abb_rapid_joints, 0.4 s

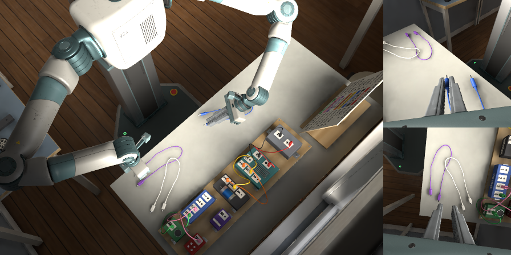R joints 101 64 -112 132 -94 78 -22, 441 -318 211, -1 0 -100, 100 -1 -1, 22. L joints 66 40 -99 102 116 -51 98, 430 53 67, -40 -63 -67, -84 54 -1, 10. Torso joints 800. Base. Camera 937 -374 1589, -33 21 -92, 68 73 -7
T_ROB_R: MoveAbsJ [101.1,63.8,-112.0,132.1,-94.2,77.8,-21.6], vmax, fine, tool0;
T_ROB_R: g_MoveTo 21.6;
T_ROB_L: MoveAbsJ [65.7,40.4,-99.4,102.3,116.4,-50.8,97.9], vmax, fine, tool0;
T_ROB_L: g_MoveTo 10.5;
Set_torso [800.0];
Set_base [0.0,0.0,0.0];

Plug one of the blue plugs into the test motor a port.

T_ROB_R: MoveAbsJ [101.3,63.9,-112.0,132.3,-94.1,77.9,-21.5], vmax, fine, tool0;
T_ROB_L: MoveAbsJ [80.1,23.5,-103.0,93.4,110.4,-68.9,93.9], vmax, fine, tool0;
T_ROB_L: g_MoveTo 0.0;
Set_base [0.0,0.1,0.0];
